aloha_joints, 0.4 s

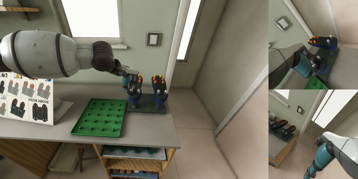R joints 105 82 -17 124 -84 109 -142, 469 -432 469, 0 0 -100, 100 0 0, 119, tips 21 -14 152, 30 130 154, 6 130 155. L joints 136 47 -103 117 70 -51 44, 713 48 172, 6 -4 -100, -81 58 -7, 6, tips 21 -39 152, 24 -75 154, 8 -54 91. Torso joints 369. Base. Head 3 36. Camera 244 5 514, 81 4 -59, 5 -100 0
[2.380, 0.820, -1.796, 2.048, 1.229, -0.890, 0.770, 0.05, 0.021, -0.039, 0.152, 0.024, -0.075, 0.154, 0.008, -0.054, 0.091, 1.837, 1.435, -0.302, 2.164, -1.474, 1.910, -2.472, 1.00, 0.021, -0.014, 0.152, 0.030, 0.130, 0.154, 0.006, 0.130, 0.155, 0.369, 0.000, 0.000, 0.000, 0.053, 0.628]

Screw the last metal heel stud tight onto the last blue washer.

[2.370, 0.681, -1.769, 2.107, 0.985, -1.401, 1.569, 0.09, 0.021, -0.036, 0.153, 0.023, -0.080, 0.155, 0.008, -0.054, 0.093, 1.835, 1.436, -0.303, 2.163, -1.475, 1.909, -2.473, 1.00, 0.021, -0.014, 0.152, 0.030, 0.130, 0.154, 0.006, 0.130, 0.155, 0.369, 0.000, 0.000, 0.000, 0.053, 0.628]
